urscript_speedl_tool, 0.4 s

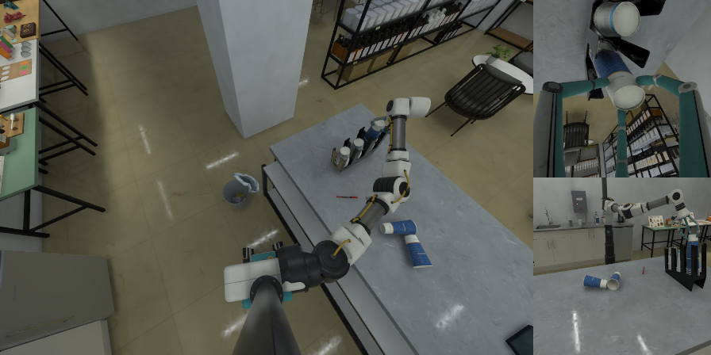R 647 783 732, 11 87 48, -35 -42 84, 52, tips 0 -31 198, 29 16 198, -30 16 199. Base. Head -9 63. Camera 2039, -1 89 45, 100 1 0

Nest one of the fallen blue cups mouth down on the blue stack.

speedl(in_tool([0.006, -0.038, 0.092, 0.00, 0.00, 0.00]), a=5)
rq_move(197)
set_thumb([0.000, -0.004, 0.002])
set_index([-0.005, 0.000, -0.002])
set_middle([0.000, 0.000, 0.000])
set_base([0.000, 0.000, 0.000])
set_head([0.00, 0.00])
